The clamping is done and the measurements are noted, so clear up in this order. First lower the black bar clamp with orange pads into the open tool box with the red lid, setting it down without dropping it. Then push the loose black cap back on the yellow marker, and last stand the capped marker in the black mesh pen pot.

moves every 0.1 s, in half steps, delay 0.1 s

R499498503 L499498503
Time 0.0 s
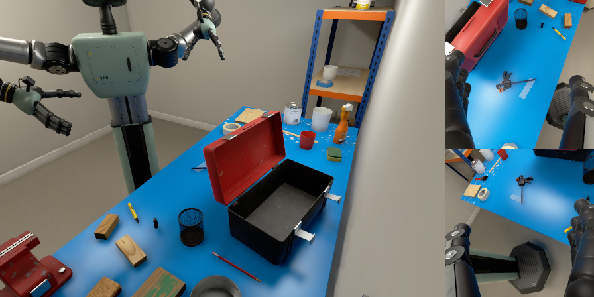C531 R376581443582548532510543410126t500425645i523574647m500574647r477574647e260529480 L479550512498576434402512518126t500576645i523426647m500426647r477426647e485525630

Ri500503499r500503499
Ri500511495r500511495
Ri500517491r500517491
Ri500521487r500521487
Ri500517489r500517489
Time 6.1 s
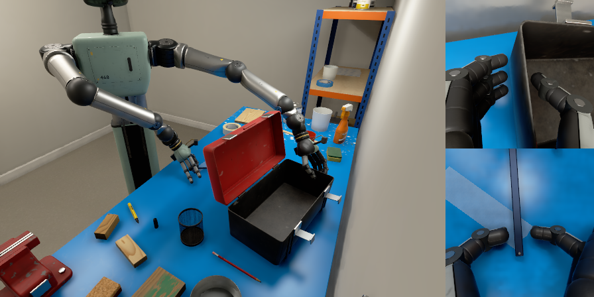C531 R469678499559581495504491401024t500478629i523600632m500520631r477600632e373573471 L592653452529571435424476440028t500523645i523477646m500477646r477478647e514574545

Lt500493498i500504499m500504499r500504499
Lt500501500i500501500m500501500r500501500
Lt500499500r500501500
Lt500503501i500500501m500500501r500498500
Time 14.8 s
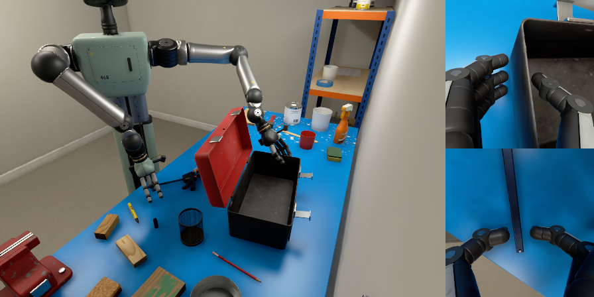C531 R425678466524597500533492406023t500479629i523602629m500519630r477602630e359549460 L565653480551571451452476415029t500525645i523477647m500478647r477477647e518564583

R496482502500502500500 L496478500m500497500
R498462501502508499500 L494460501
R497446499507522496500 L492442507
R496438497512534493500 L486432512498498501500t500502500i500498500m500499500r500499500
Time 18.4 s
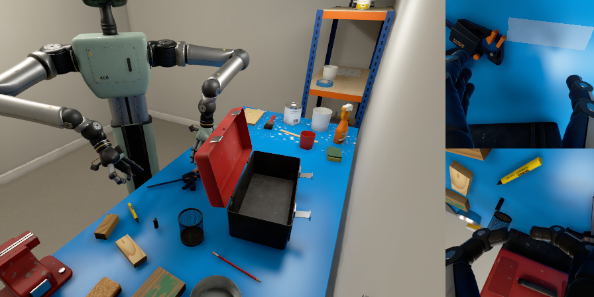C531 R409651441555574462515537592023t500479629i523602629m500519630r477603629e296575455 L479656494494599489554512583124t500572645i523430647m500430647r477430647e519565564

R474500487523548483500 L454488457507446517500
R474498485524550482500 L451490456508444519500
R474500485524550482500 L449492457510446518500
R474498487524548482500 L449496457511448517500
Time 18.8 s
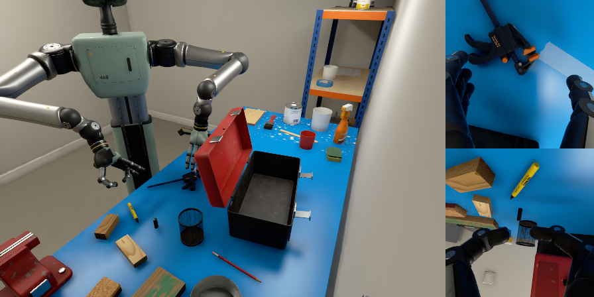C531 R404652437550575456547519586023t500479629i523602629m500519630r477603629e293578456 L470654485486599491520512597124t500572645i523430647m500430647r477430647e517567553

R474498487523548483500 L453506460510450515500
R474500487521546484500e498506501 L460518465508454514500
R479500491516536487500 L477526474505470509500
R484498495510526490500 L494530485503484505500
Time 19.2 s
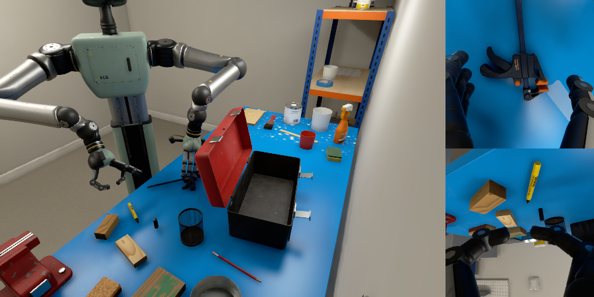C531 R398652433542577453578495563023t500479629i523602629m500519630r477603629e292581457 L460657475477597492479503598124t500572645i523430647m500430647r477430647e514570543

R490498499506514494500 L499520494
hold
hold
hold
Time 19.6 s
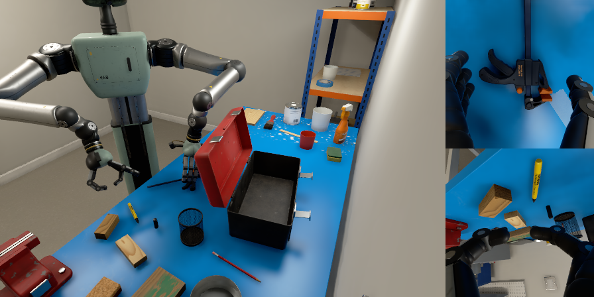C531 R397652433541578452583490555023t500479629i523602629m500519630r477603629e292581458 L459660474475597492475502597124t500572645i523430647m500430647r477430647e513573541

L502514492499498498500
L504532482
L503540485e490514482
L502540492499498498500e492512486
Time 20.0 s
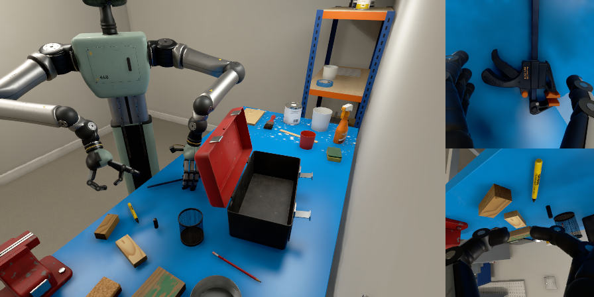C531 R397652433541578452583490555023t500479629i523602629m500519630r477603629e292581458 L460664472476597491474503597124t500572645i523430647m500430647r477430647e512575540

R499498503 L503532496497498499500
L500520500
L498514501
L496512502
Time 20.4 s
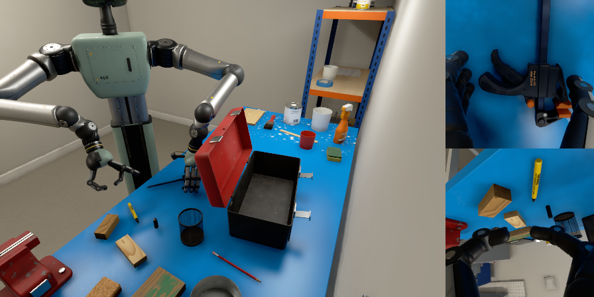C531 R397652433541578452583490555023t500479629i523602629m500519630r477603629e292582458 L461671470476597490474503596124t500572645i523430647m500430647r477430647e511577538

L498508501
hold
hold
Lt500498500i500501500m500501500r500502500
Lt500495500i500504500m500505500r500505500
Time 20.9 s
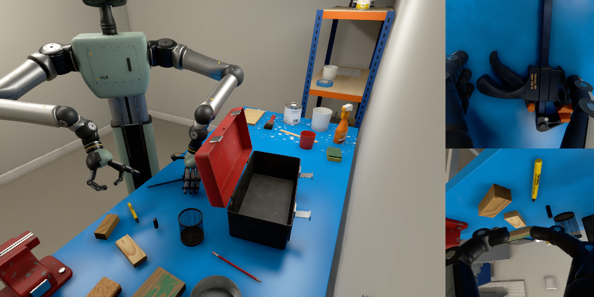C531 R397652433541578452583490555023t500479629i523602629m500519630r477603629e292582458 L460673470476597489473504596124t500572645i523430647m500430647r477430647e511578538

Lt500492500i500508500m500508500r500509500
Lt500489500i500510500m500510500r500512501
L499500503t500498501i500510500m500511500r500514501
Lt500504500i500510499m500511500r500514501
